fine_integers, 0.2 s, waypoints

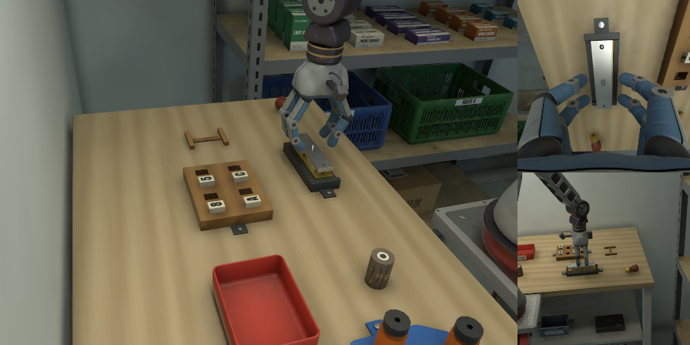R 561 -312 868, 0 1 -100, 100 -1 0, 45, tips 18 -31 147, 18 31 147, -18 30 147, -18 -31 147. Base. Camera 913 366 1299, -29 -77 -57, -95 31 6
56052,-31177,86800,-22273,-22058,-144,4510,1843,-3052,14689,1842,3057,14668,-1842,2996,14682,-1842,-3070,14660,0,0,0

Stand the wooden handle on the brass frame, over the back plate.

55752,-33008,90201,-21995,-22165,-385,4493,1843,-3034,14686,1842,3052,14668,-1842,3057,14657,-1842,-3037,14660,2,-8,0
